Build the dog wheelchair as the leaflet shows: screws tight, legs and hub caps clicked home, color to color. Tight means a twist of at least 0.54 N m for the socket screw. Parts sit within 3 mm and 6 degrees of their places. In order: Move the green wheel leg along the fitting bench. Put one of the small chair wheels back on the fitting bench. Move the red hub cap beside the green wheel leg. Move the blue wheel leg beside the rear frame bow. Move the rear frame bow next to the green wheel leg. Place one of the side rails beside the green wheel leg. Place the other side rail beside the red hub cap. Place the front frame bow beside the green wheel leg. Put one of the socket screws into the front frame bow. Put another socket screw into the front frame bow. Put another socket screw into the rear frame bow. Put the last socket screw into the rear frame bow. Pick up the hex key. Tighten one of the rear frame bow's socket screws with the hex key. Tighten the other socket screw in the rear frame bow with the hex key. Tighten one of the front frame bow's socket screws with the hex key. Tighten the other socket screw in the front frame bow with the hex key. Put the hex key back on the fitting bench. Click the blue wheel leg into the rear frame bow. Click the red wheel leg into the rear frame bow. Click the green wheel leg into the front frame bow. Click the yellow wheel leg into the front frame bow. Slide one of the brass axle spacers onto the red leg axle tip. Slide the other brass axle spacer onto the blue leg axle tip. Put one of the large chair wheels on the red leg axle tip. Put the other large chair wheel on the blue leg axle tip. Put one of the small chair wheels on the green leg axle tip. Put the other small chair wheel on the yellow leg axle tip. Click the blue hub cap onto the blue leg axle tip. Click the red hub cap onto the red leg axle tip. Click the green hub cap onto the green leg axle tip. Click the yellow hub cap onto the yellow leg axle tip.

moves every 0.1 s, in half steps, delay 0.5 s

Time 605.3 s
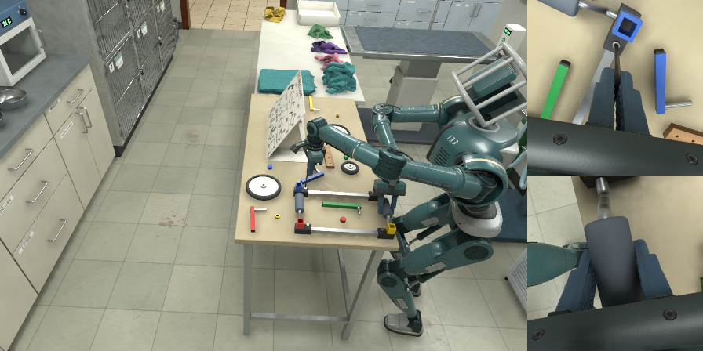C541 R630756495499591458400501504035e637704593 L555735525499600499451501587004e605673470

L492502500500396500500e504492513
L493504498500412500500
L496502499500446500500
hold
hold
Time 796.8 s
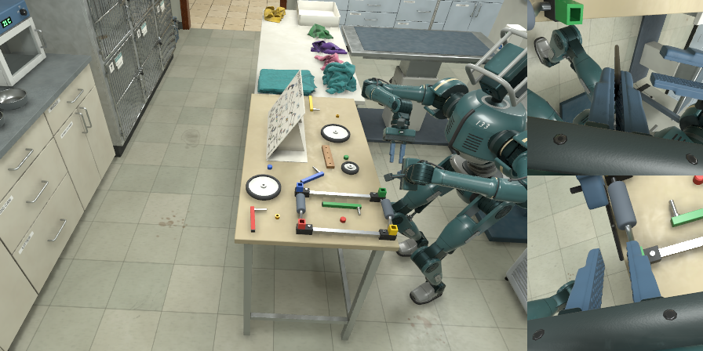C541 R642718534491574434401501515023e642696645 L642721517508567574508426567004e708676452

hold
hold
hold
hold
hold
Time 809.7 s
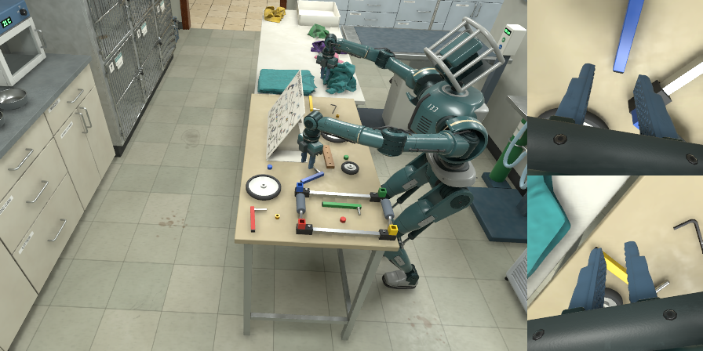C541 R596734734500600501580501440020e666692713 L557742547500600499554499416039e620680507

L507550496
L509562494
L506558494500498500500
L503552497
L501546499
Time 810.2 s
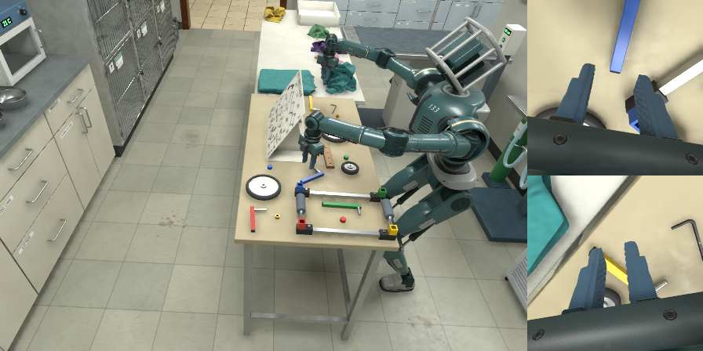C541 R596734734500600501580501440020e667692713 L557744547500600500554500416039e620681507

L500538500
L500534500
L500522500
hold
hold
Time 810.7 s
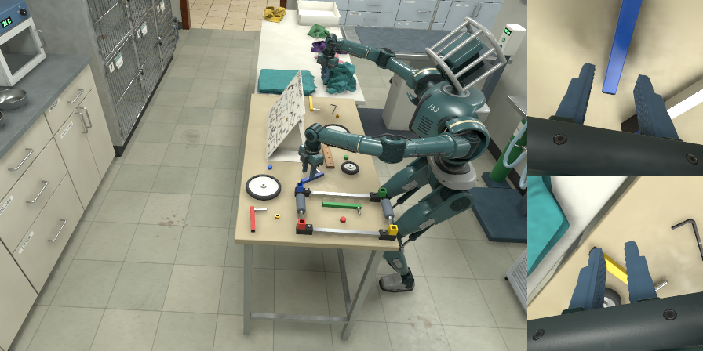C541 R596734734500600501580501440020e667692713 L558758546500600499554499416039e619688506

L500498500500500500461
hold
hold
hold
hold
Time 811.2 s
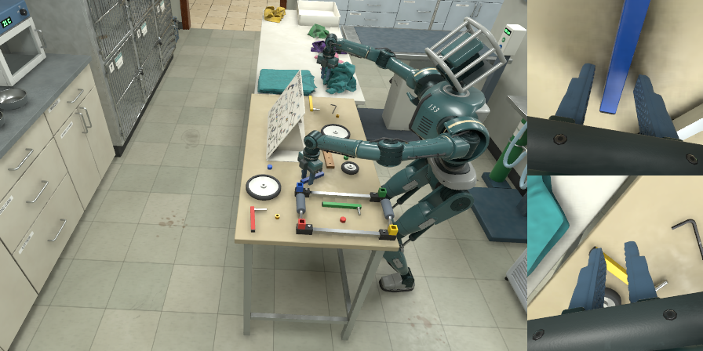C541 R596734734500600501580501440020e667692713 L558764546500600499554499416039e619690506

hold
hold
hold
hold
hold
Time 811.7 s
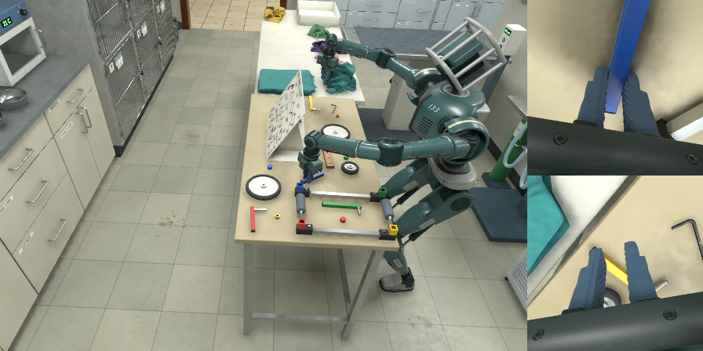C541 R596734734500600501580501440020e667692713 L558763546500600499554499416015e619690506

L503500500
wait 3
R500498486501486501500
R502494467501470504500
R504488449501454507500
R504486438501442507503
R502486428503432509500
R502484422504428510504
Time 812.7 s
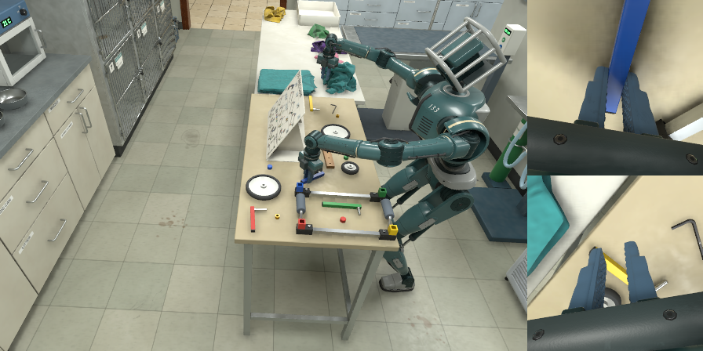C541 R596734734499600501581501441020e667692713 L559764546500600499554499416015e619690506

R505484419504428510500
R505484422504428510500
R505484422504428510500
R504484421506428509503
R504484421507430510500
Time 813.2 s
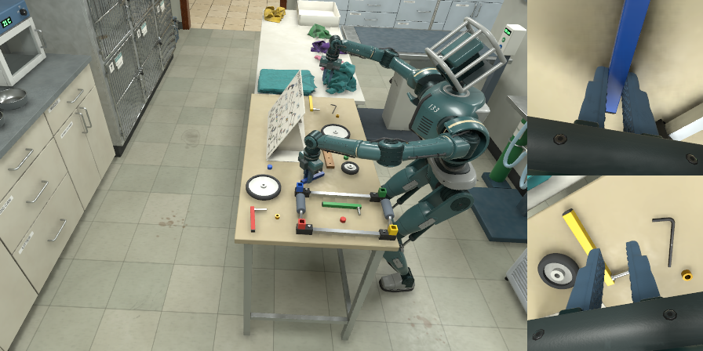C541 R596731718492600501599508489024e674693716 L559764546500600499554499416015e619690506

R504484421508428511500
R504484421508428511500
R504484421507428513503
R505482419507430513500e487494496
R505484419510430513500e485492496 Le501498501
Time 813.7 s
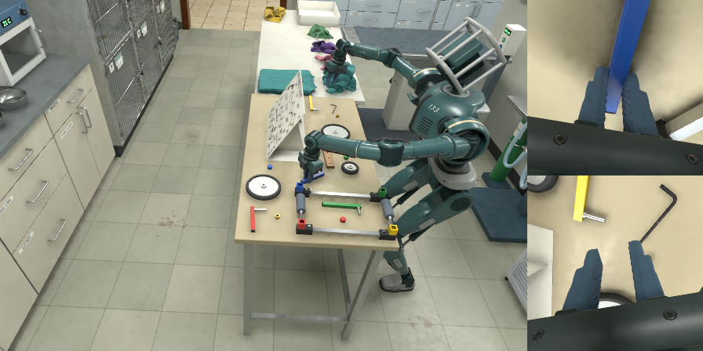C541 R598727696483599498583515554027e676693716 L559764546500600499554499416015e619690506

R505484419511430514500
R505484419510430516503
R504482421510430516500
R505482419511430517500
R507482418511430517500
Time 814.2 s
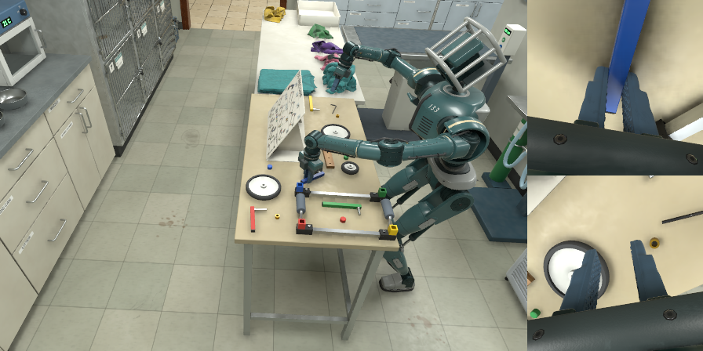C541 R599722672475596491523515596030e673691716 L559764546500600499554499416015e619690506

R507484418512430519503
R505484419512430519500
R505484419512432519500
R505482419511432520500
R508482419512432521500e458492474
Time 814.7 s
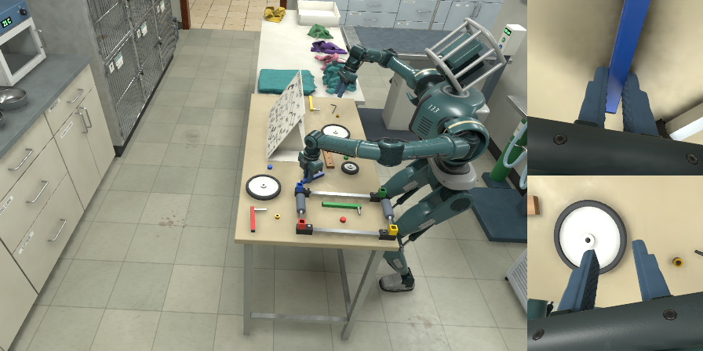C541 R601717651469593481457504590033e665691713 L559763546500600499554499416015e619690506

R508484419512432524500e459492473
R507484418512432524503e455490465
R507484421512432524500
R507482418511432526500
R508482419511432526500
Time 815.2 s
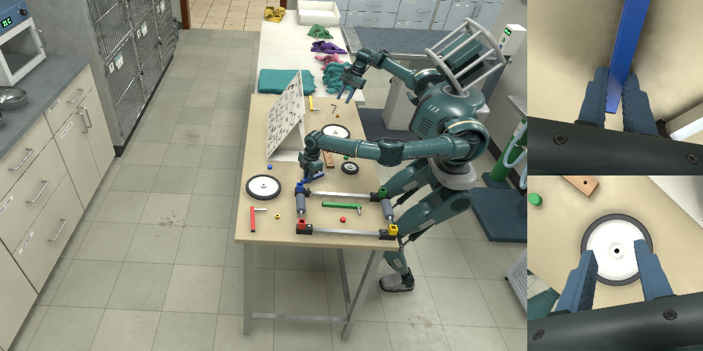C541 R602712629467590471412483545036e653690706 L559763546500600499554499416015e619690506

R508482419512434527500 L500496500
R507484418511434528500 L500480500
R508484419510436527500 L501460501501498499500
R508484425510438527500 L515448507506494492500
R508484431507444527500 L534446515512490483500
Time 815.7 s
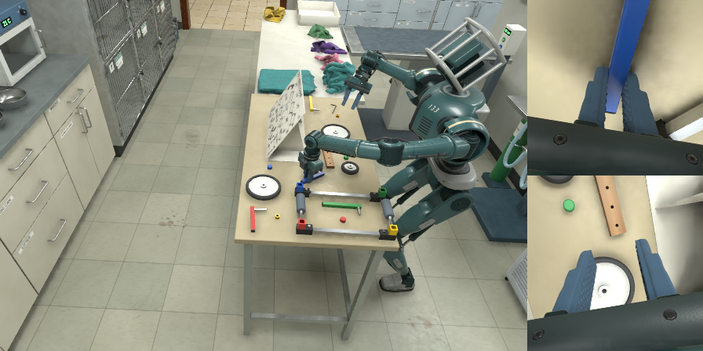C541 R604708607469586460410459482039e641688695 L559763546500600499554499416015e619690506

R506488446505456520500 L559446526523480472500
R505492465504470516500 L577446536532474461500
R502496482503484509500 L586444539537470458500
L589444542540470458500
L586442542543470461500
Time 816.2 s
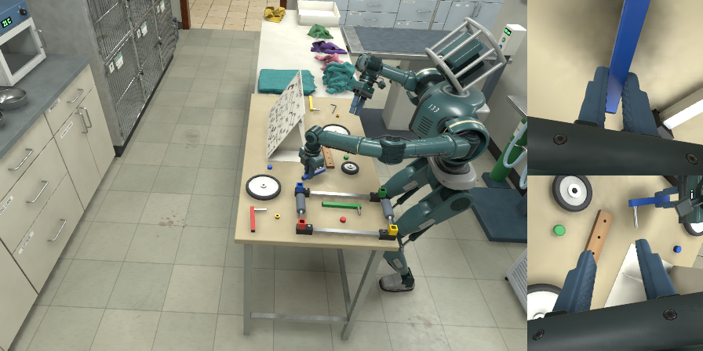C541 R606704588473583452444445438039e631687681 L561755547504600502557500418015e620685504

L583442542544470462500e538514433
L576444541543472467500
L565450535539474474500
L548462526531480481500
L534474517523486486500
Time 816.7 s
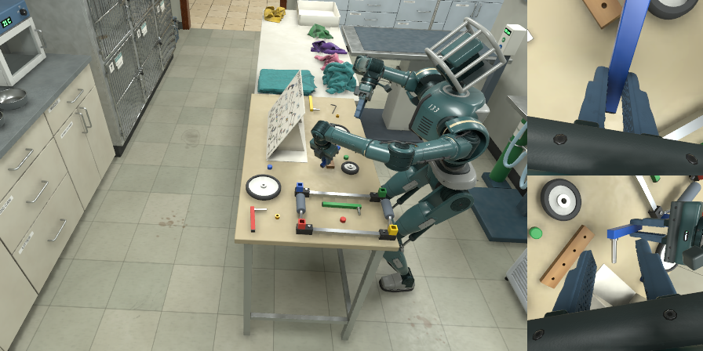C541 R607703581475582449463443427039e629687678 L582740557531587537576501435015e626687490

L517488509511494492500
hold
hold
hold
hold
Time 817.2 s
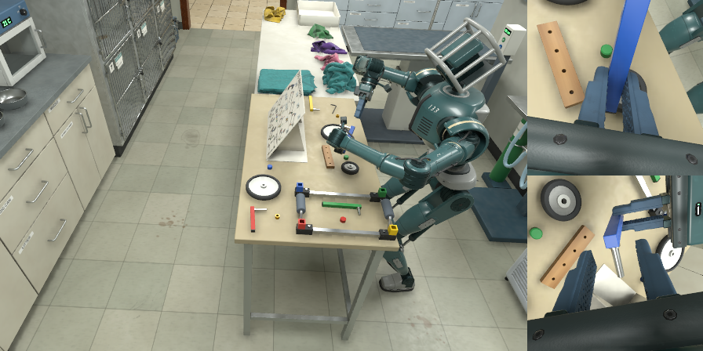C541 R607702581475582449462443427039e629687678 L599728566537561571589500454015e635691477

R503500500
R504500501
hold
hold
hold
R496514493
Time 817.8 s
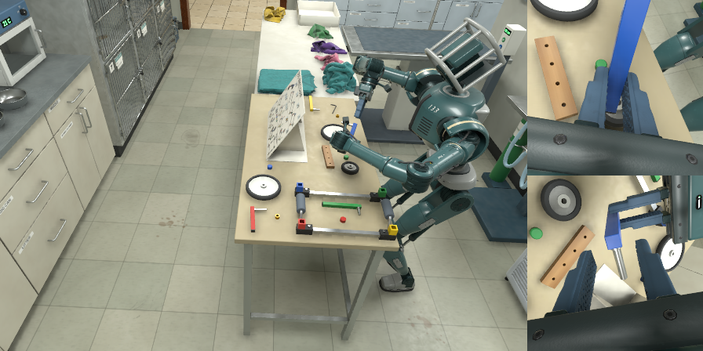C541 R607703581475582449462443427039e629687678 L600727567537558573589499455015e635692476

R492526486500502500500 L500498500
R490530481
R492526483
R493526484
R492524486
R493522487
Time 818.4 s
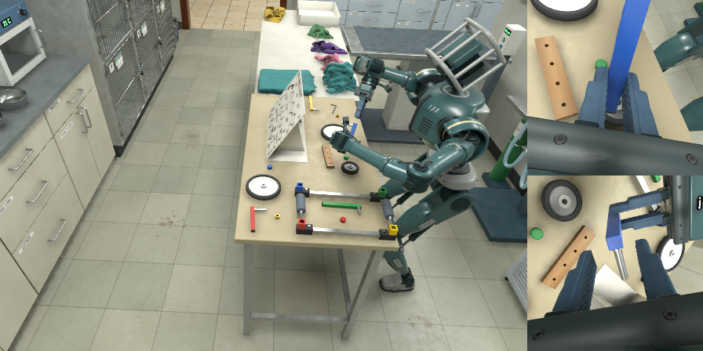C541 R607705580475582449462443427039e628688677 L600727567537558573589500455015e635692476

R494520489
R497512491
hold
hold
R500500500500500500461
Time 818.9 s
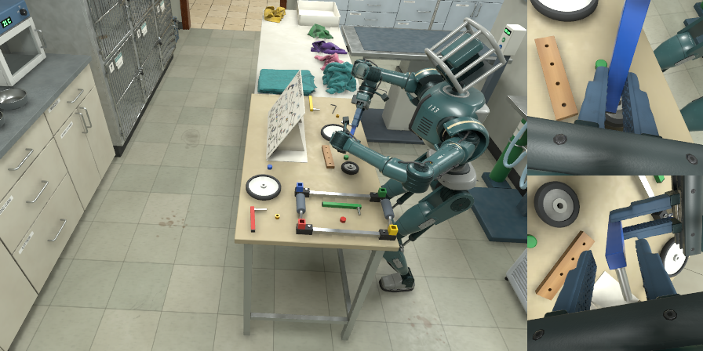C541 R605711576474582449462443428039e627691674 L600727567537558573589500455015e635692476

hold
hold
hold
hold
hold
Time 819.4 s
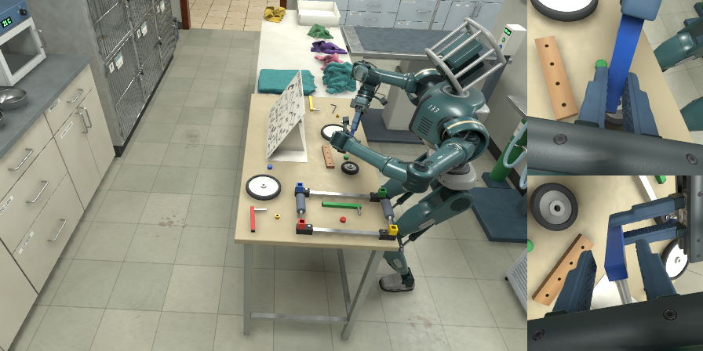C541 R604714575474582449461443428039e626692673 L600727567537558573589500455015e635692476

hold
hold
L500500500500500500508
hold
L500500500500500500512
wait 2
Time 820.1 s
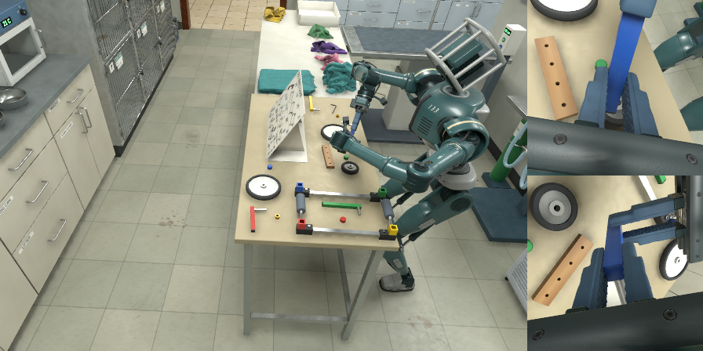C541 R604714575474582449462443428015e626692673 L600727567537558573589499455015e635692476

R500498500
L499500499500500500511
L497498497
L493488487
L485474470
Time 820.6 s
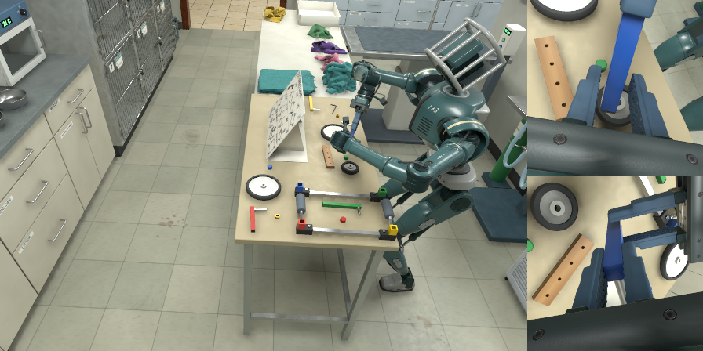C541 R604714575474582449461443428015e626692673 L600727567537558573589499455027e635692476

L481468460
L482472462
L488480473
L494490489
hold
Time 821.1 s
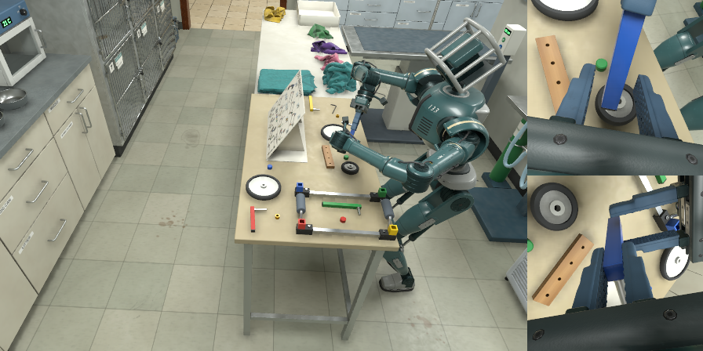C541 R604714575474582449461443428015e626692673 L598724564537558573589499455038e636691476

L500500500
hold
B500502503
B501506513
B502513527
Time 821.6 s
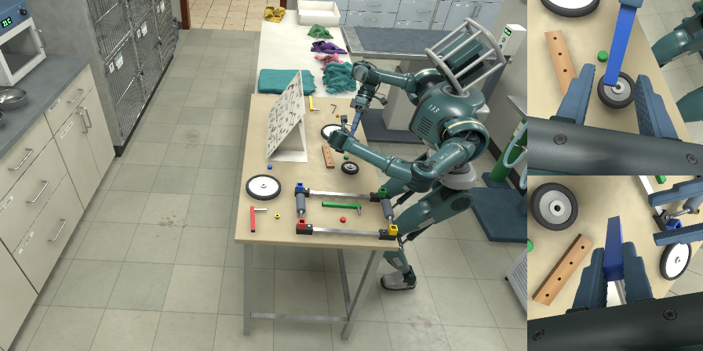C541 R604714575474582449461443428015e626692673 L595719558537558573589500455038e637690475

B504520541
B505525552
B505530562
L500500500 B505533568
B505535572
B506535572
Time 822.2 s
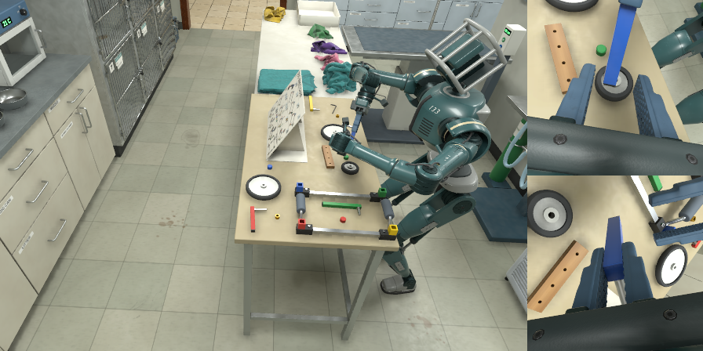C541 R604714566477582447465443426015e619692662 L596719548533558575592499460038e644690465

B506533569
B505530563
B504526555
B504522545
B503515531
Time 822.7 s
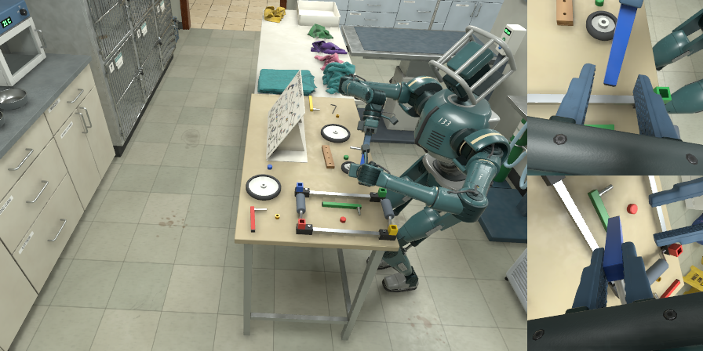C541 R610714523491582444485443419015e600692619 L606719504513558581599499484038e674690435

L500500503500500500500 B502508518
L500500503
hold
hold
hold
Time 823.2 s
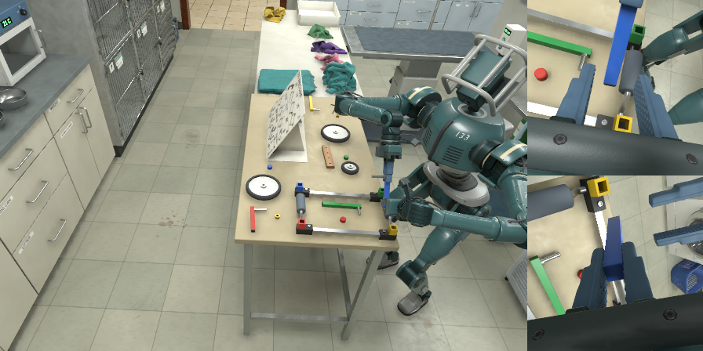C541 R622714489503582443502443418015e593692585 L623719470496558582600500505038e701690418

hold
R480502511509510494500
R459506523519522490500
R433510537527534485500
R414512547534544481500
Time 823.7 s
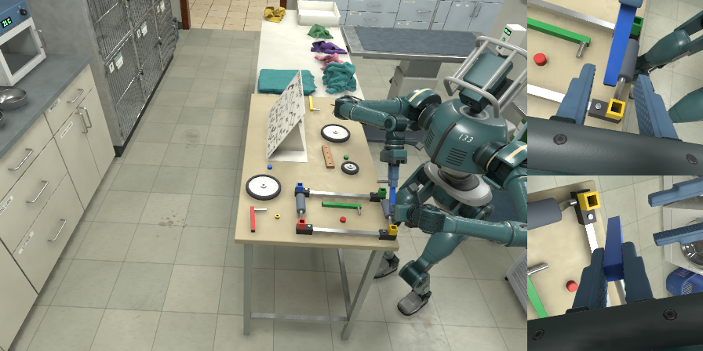C541 R623714487504582443503443418015e593692583 L624719468495557582600500507038e702690417

R402512554538552479500
R397510555538558479500
R396510557536562482500
R396510557531564486500
R395510555526566489500
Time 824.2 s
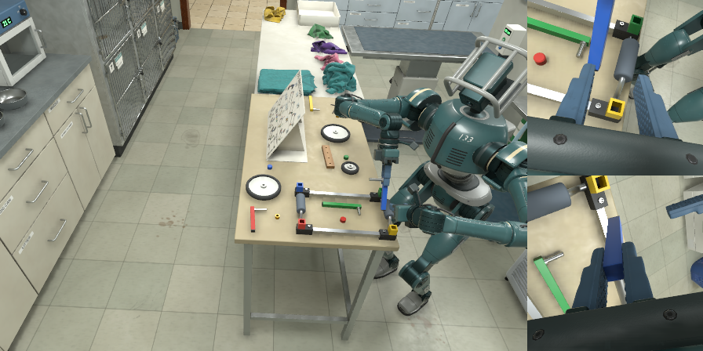C541 R613715493502590456482457412015e593689586 L625719468495557582600500507038e702690417

R393508554523570492500
R395508552520570495500
R397510550516570499500
R399510548511568503500
R406506544507562504500
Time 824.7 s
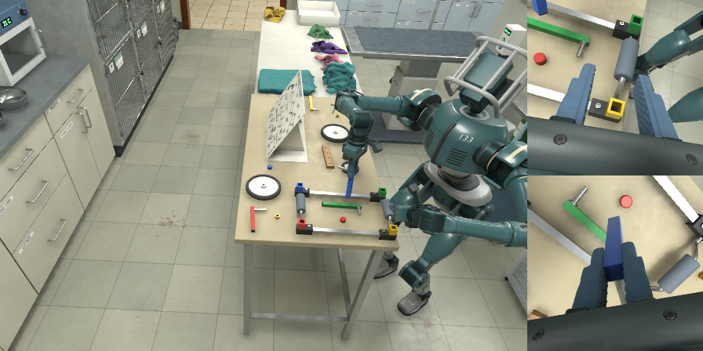C541 R585718508503599486431492428015e593685586 L625719468495558582600500507038e702690417

R429504533504548504500
R452504522503534506500
R476502510501516504500
R491500503
R499500499500500500500
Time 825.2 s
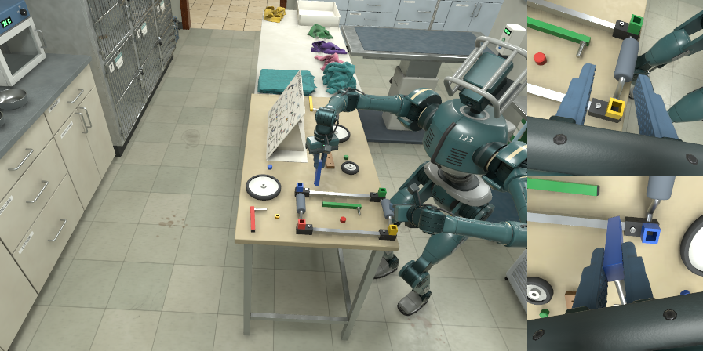C541 R555721523502600500401502489015e593683584 L624719468495558582600500507038e702690417

hold
hold
hold
R500504500
R499510499
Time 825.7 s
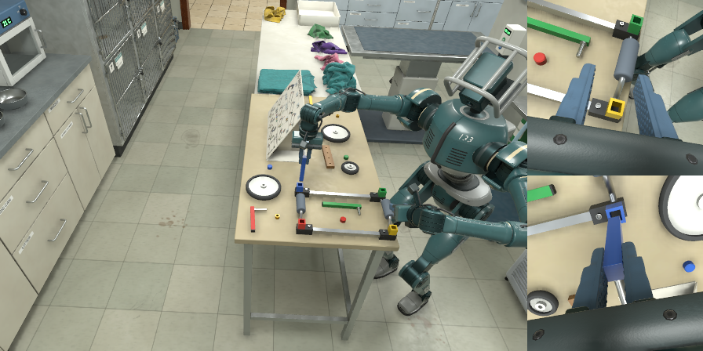C541 R548721526500600501400500505015e594683583 L625719468495558582600500507038e702690417

R499512499
R499512499
R500510500500498500500
R500510500
R500510500
R500512500
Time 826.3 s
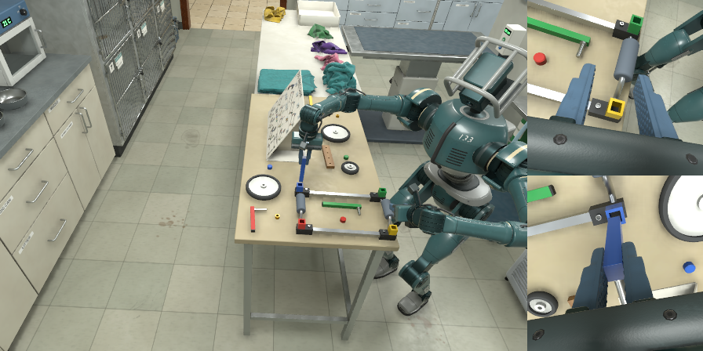C541 R548723526500600501400500505015e594683582 L625720468495558582600500507038e702690417

R500512500
R500512500
R500510500
R499510501
R499512499
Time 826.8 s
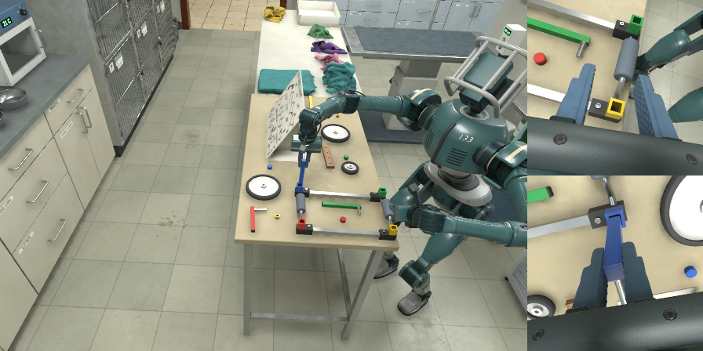C541 R548726525500600501400500504015e593685583 L625720468495558582600500507038e702690417

R500512500
R501510499
R500510500
R500512500
R500512500
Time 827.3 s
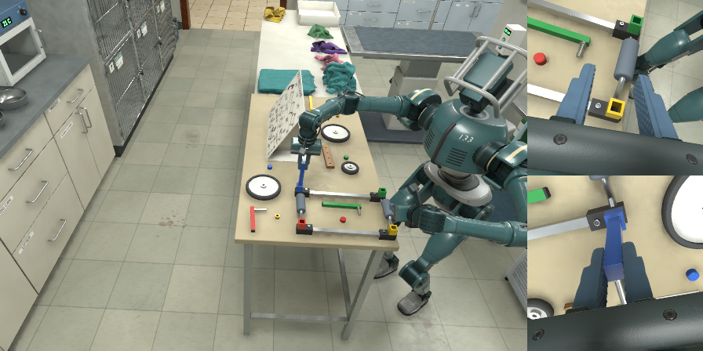C541 R548729526500600501400500504015e593686583 L625719468495558582600500507038e702690417

R500510500
R500510500
R500510500
R500512500
R500516500
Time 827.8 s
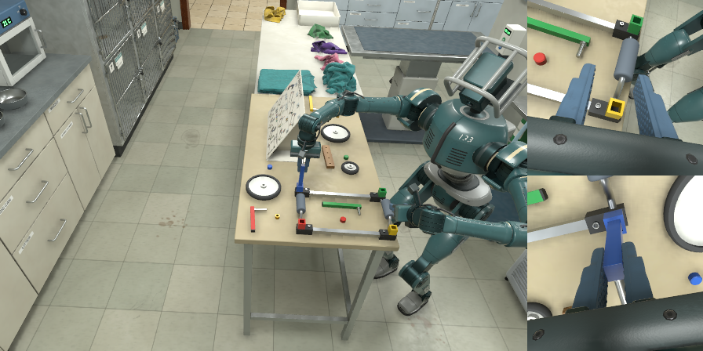C541 R548732525500600501400500504015e593688584 L625720468495558582600500507038e702690417

R499520499
R499522499
hold
hold
hold
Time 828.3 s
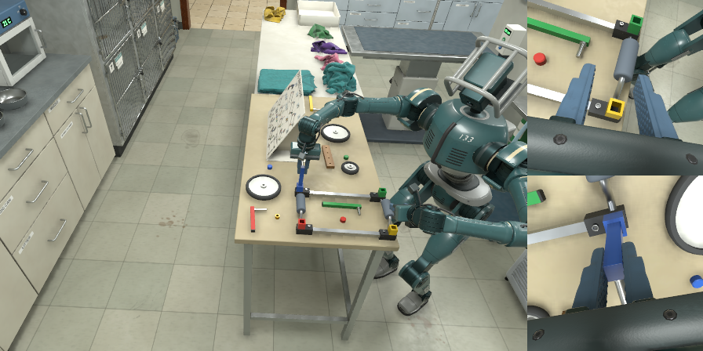C541 R548734526500600501400500504015e593689584 L625719468495558582600500507038e702690417

R499502499
hold
hold
hold
R500502500500500500509 L509494489
R500504500500500500514 L522486476
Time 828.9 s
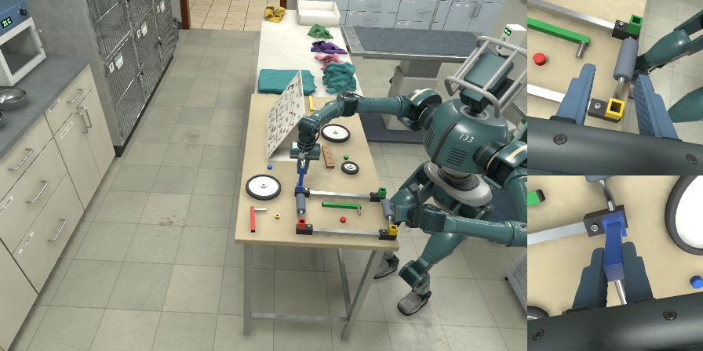C541 R548734526500600501400500504015e593689584 L625719468495558582600500507038e702690417

R500510500 L533476462
R503512500500500500510 L545470451
R501494501 L553464440
R501470501 L560460433
R508448506 L562460432e554486495
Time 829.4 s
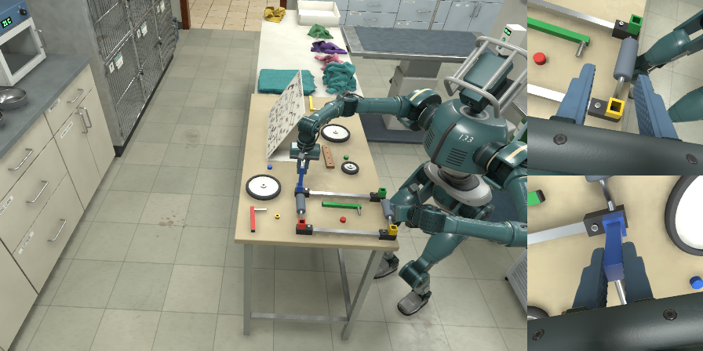C541 R548734525500600501400500504024e593689584 L627718465495557582600500507038e705689416

R520440517 L560460433
R545456546 L553464443
R568478570 L543470453
R584496586 L532478466
R595500592 L523484475
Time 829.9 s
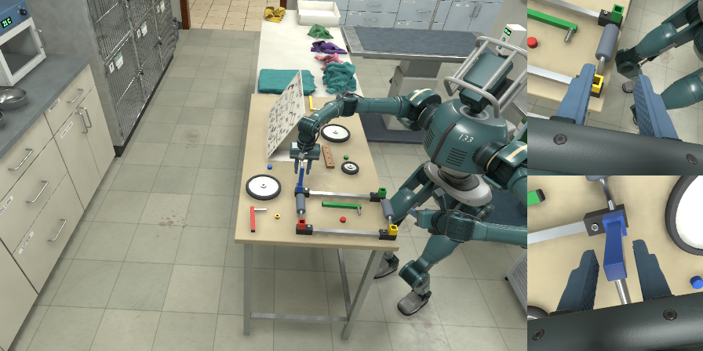C541 R548731526500600501400500504034e593687585 L639709451494557582600500507038e718687414

R600502598 L514492483
R599502596
R595502592e547500602
R588500585
R570500569
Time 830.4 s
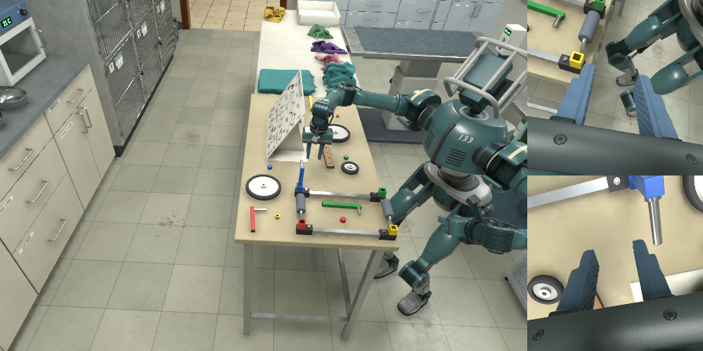C541 R565723542500600500400499504034e595688611 L651701438495557582600500507038e725686414

R550502549
R528502526
hold
hold
hold
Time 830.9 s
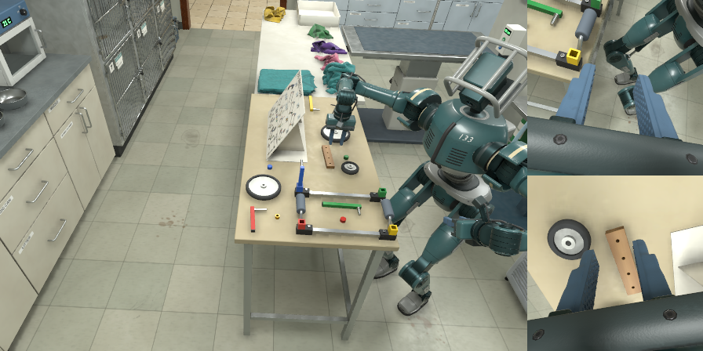C541 R591723567500600500400500504034e607689637 L653700437495557582600500507038e725686414

hold
hold
R499500501
hold
R497500500 L499500501
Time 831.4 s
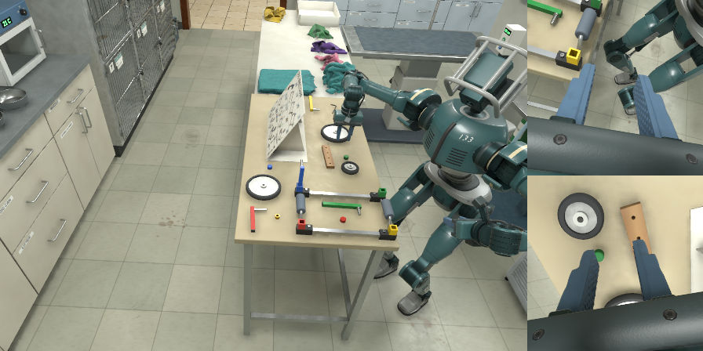C541 R594723570500600501400500504034e609689640 L653701437495557582600499507038e725686414

hold
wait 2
B500500499
B499501496
B499503490
B498506483
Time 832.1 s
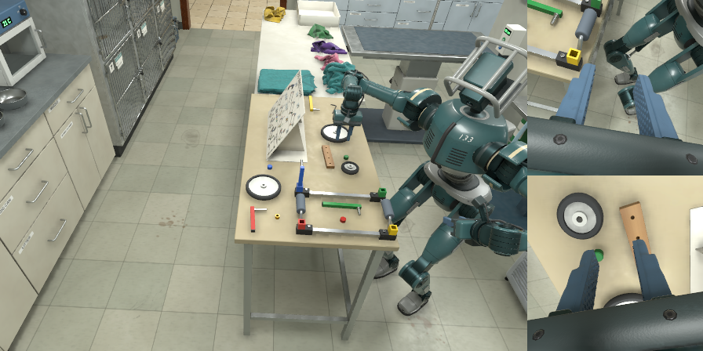C541 R594723570501600501400501504034e609689640 L652701437495557582600500507038e725685414

B498508477
B497509471
B496510466
B496512460
B495514455
B495516449
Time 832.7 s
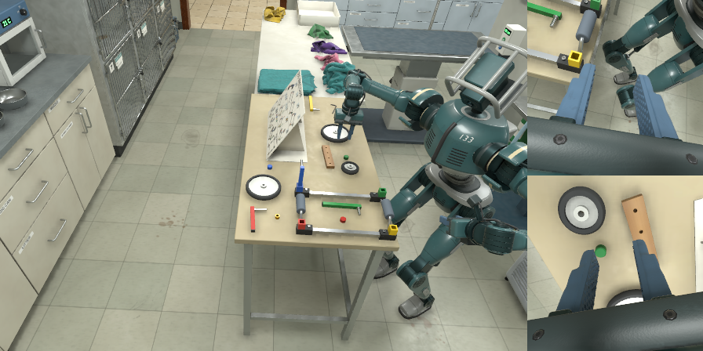C541 R597723574501600501400501509034e616689643 L649701438499557582600499502038e720686412

B494518445
B494520440
B494521436
B494521432
B493522428
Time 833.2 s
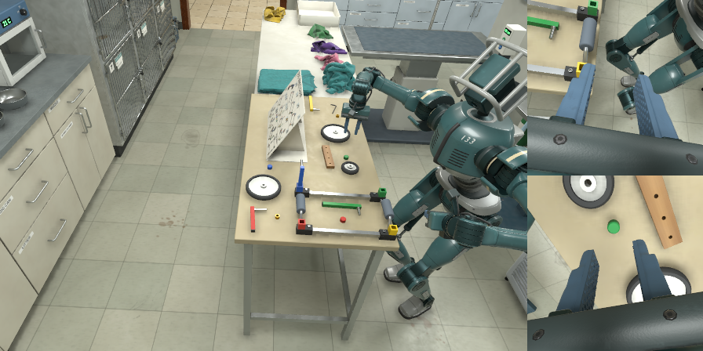C541 R608723586501600500403501524034e637689651 L638701444512557581599499486038e704686406

B493524425
B493525423
B493526420
B492526417
B492526417
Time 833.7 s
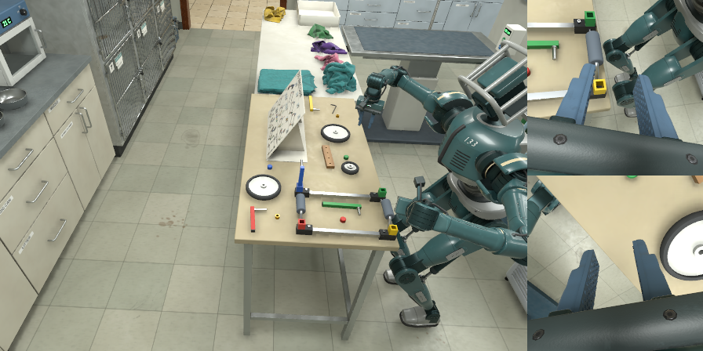C541 R628723601501600500412501547034e673689657 L622701455531557576593499462038e677686403

B492527415
L499500499 B492528414
B492528414
B492528414
B493527415
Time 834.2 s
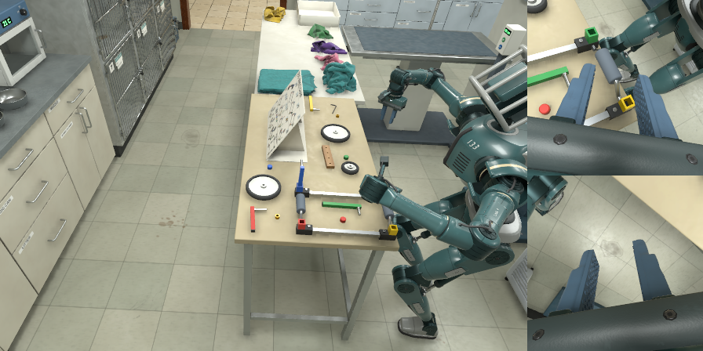C541 R657723612501600500430501572034e716689652 L608700474553557563577499436038e645686408

B493526417
B493526417
B492526419
B492525423
B493524425
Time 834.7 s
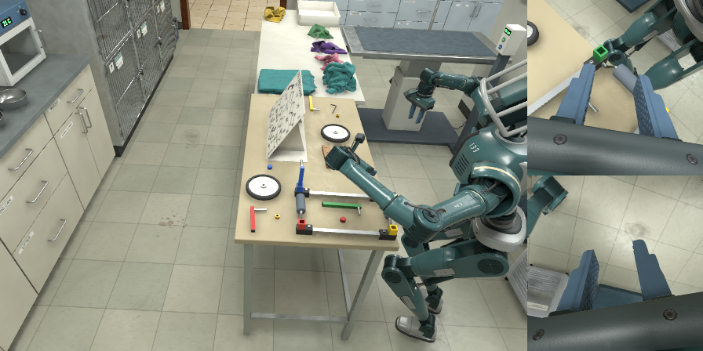C541 R693723612501600500459501591034e759689632 L599700500571557541550499413038e614685423

B494523428
B494521432
B493520436
B494519441
B494518444
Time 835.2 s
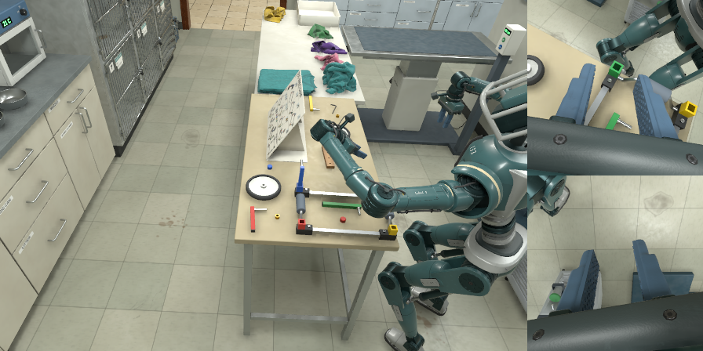C541 R722723603501600500488501599034e791689602 L599700524580557518522499403038e590685446

B495516449
B495514455
B496513460
B496511465
B497509472
